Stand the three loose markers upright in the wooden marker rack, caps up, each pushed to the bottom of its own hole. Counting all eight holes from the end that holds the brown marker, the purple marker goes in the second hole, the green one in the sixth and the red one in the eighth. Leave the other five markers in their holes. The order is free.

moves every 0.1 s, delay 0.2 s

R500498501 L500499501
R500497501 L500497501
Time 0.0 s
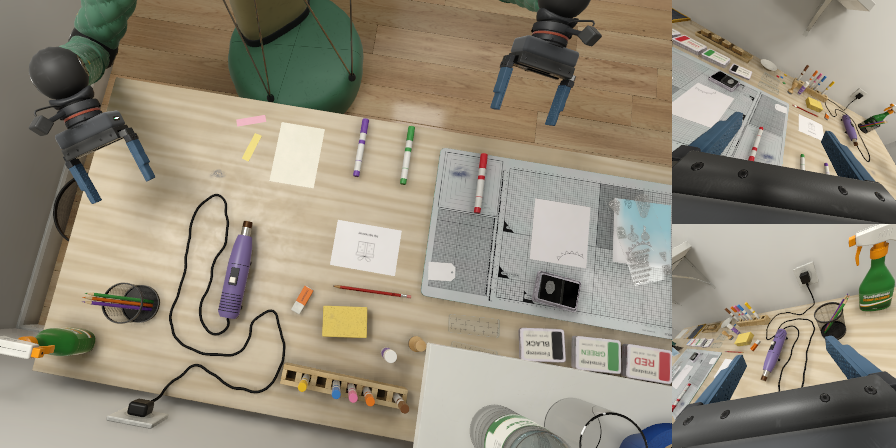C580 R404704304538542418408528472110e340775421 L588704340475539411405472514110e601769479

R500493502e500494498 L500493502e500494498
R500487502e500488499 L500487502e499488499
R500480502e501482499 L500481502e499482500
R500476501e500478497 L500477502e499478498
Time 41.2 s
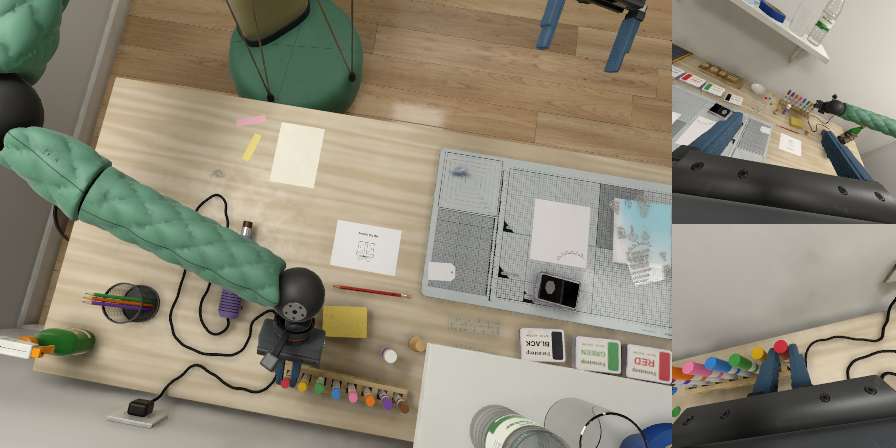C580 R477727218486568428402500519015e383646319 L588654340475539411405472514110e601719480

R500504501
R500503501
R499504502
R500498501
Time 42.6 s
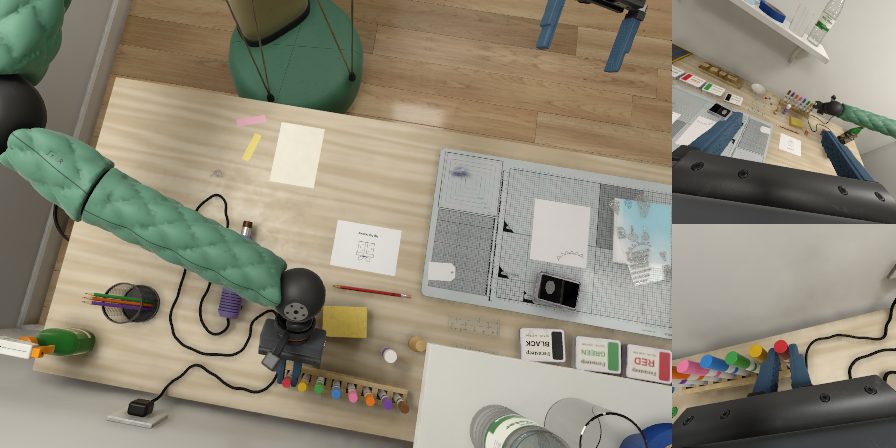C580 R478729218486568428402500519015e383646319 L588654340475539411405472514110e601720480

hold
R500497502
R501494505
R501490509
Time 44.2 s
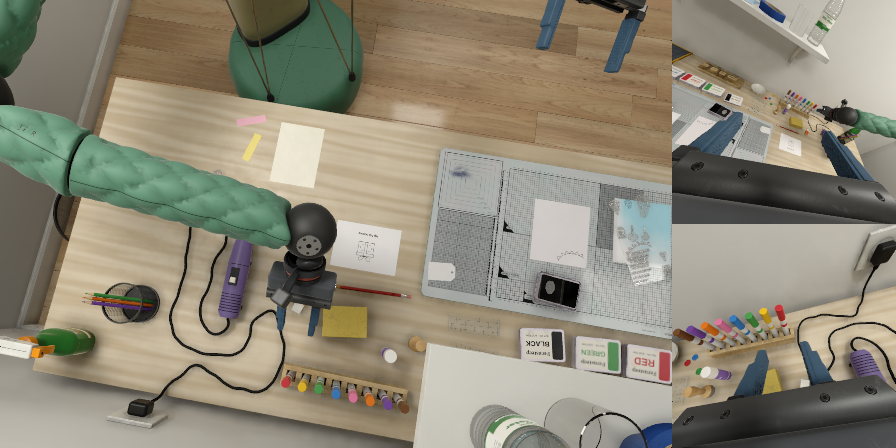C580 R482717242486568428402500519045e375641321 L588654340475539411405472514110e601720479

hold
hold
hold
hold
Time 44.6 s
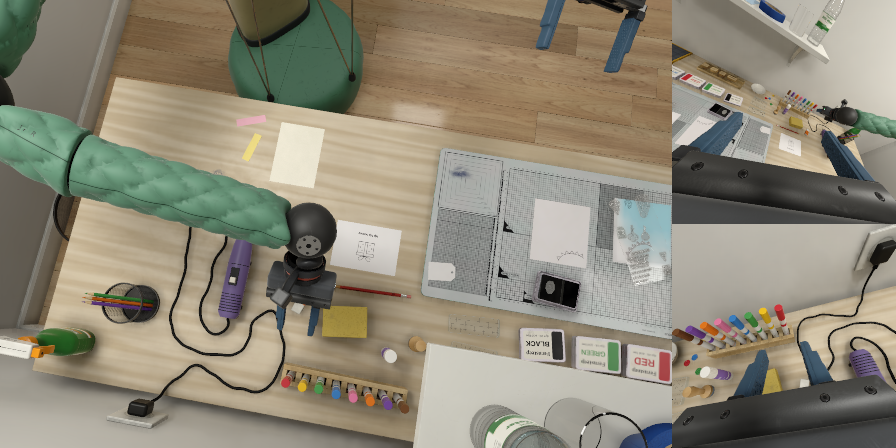C580 R482717242486568428402500519045e375641321 L588654340475539411405472514110e601720479

hold
hold
hold
hold
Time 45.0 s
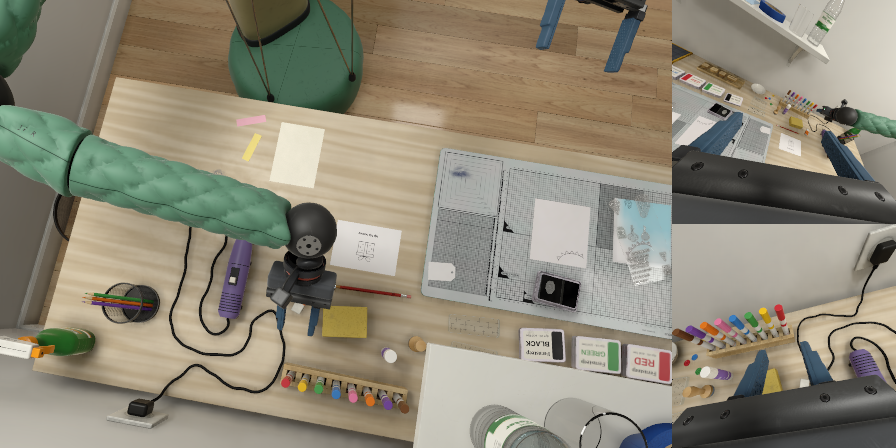C580 R482717242486568428402500519045e375641321 L588654340475539411405472514110e601720479

done
